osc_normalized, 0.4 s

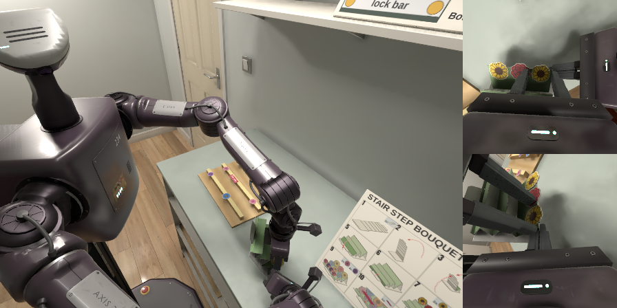R 526 -81 47, -19 84 -51, 77 -19 -61, 0. L 539 -65 87, -1 -1 -100, -24 -97 1, 44. Base. Camera 416 -489 787, 0 81 -59, 100 -3 -4

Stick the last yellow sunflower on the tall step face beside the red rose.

[0.000, 0.000, 0.000, 0.000, 0.000, 0.000, 1.00, 0.024, 0.090, 0.017, 0.000, 0.000, 0.000, 0.19, 0.000, 0.000, 0.000]
